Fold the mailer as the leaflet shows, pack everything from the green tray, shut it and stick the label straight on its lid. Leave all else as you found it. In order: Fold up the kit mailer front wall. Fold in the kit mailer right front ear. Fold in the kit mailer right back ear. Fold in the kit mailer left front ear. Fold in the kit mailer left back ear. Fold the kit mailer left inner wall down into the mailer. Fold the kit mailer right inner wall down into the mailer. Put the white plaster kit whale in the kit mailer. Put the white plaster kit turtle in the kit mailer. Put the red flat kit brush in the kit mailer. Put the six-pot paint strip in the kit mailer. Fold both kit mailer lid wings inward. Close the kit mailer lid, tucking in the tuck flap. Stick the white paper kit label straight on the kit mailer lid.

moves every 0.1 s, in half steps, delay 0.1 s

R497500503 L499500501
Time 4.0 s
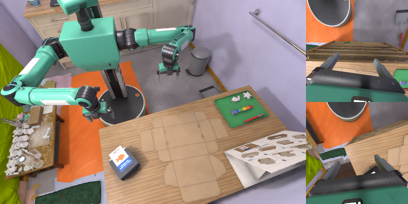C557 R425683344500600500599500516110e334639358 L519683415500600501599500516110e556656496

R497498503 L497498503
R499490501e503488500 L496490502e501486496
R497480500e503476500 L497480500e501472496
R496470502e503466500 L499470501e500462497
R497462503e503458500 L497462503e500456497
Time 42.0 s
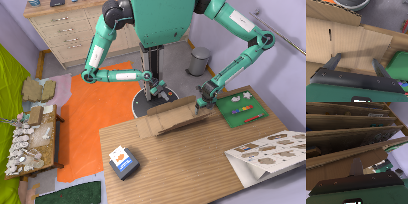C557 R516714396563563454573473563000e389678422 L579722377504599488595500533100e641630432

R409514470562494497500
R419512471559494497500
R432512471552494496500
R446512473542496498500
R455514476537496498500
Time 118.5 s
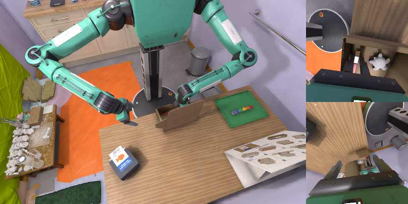C557 R470680349546587516483491598100e364616387 L539721381498600507533507406018e617642414

L503422503
L509406505
L530412508
L557432514
L583456518e590452570
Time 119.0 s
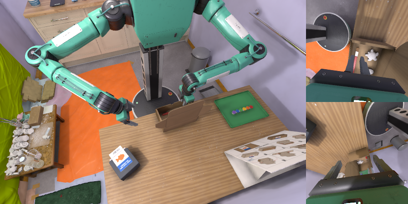C557 R470680349546587516483491598100e364616387 L544699382498600506532507406018e624632414

L603476520e596456588
L611486516e592464601
L612490509499502499500e582464603
L612492501
L612496495
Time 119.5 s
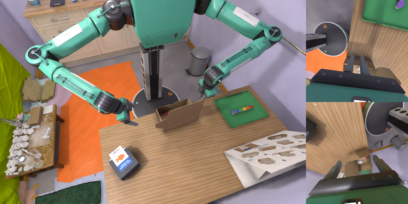C557 R470680349546587516483491598100e364616387 L574693385498600505532506405018e644622432

L614496492497500497500
L614496492
L614496492497502497500
L614496492e531474579
L611496492497500497500e525474571
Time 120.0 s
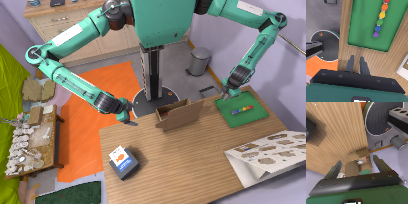C557 R470680349546587516483491598100e364616387 L606692383499600503531503405018e655615452

L611496492497500497500e521478564
L609504493497502497500
L600516493
L589534494499500499500
L579552496
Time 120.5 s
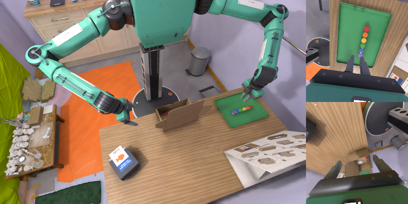C557 R470680349546587516483491598100e364616387 L636694381500600501530501405018e659611464

L555554498499500499500
L527542500
L506524500
L497508500
hold
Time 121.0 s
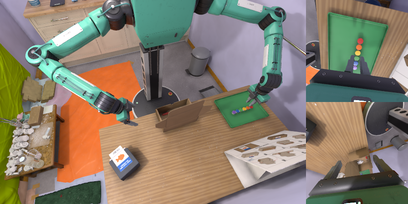C557 R470680349546587516483491598100e364615387 L647704380500600500530500405018e658614464

hold
L484526494499502499515
L474552487
L477562490500502500500e489528477
L488556495e491524484
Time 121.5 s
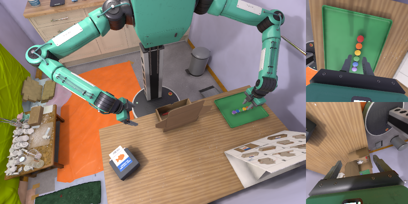C557 R470680349546587516483491598100e364616387 L644711378500600500529500404033e657617462

L493542499e494518492
L496526502
L496512502
hold
hold
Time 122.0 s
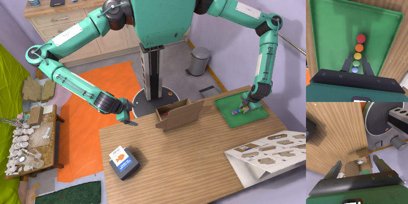C557 R470680349546587516483491598100e364615387 L643720378500600500529500404033e656620458

hold
L499498501500500500494
hold
L496498502500500500494
L496500502
L496500502501500499494
